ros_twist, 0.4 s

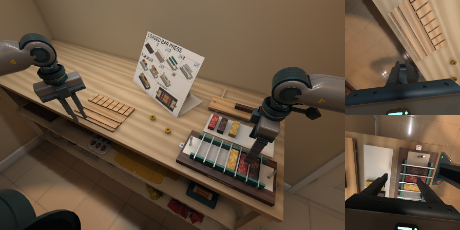R 508 -154 86, -1 0 -100, -98 19 1, 104. L 429 490 125, 0 0 -100, 80 -59 0, 20. Base. Camera 131 25 563, 67 20 -72, 29 -96 0

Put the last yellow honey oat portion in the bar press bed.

right_twist: {linear: {x: 0.214, y: 0.071, z: -0.017}, angular: {x: 0.01, y: 0.00, z: -0.04}}
right_gripper: {position: 0.104}
left_twist: {linear: {x: 0.001, y: 0.001, z: -0.001}, angular: {x: 0.00, y: 0.00, z: 0.00}}
left_gripper: {position: 0.020}
cmd_vel: {linear: {x: 0.000, y: 0.000}, angular: {z: 0.000}}
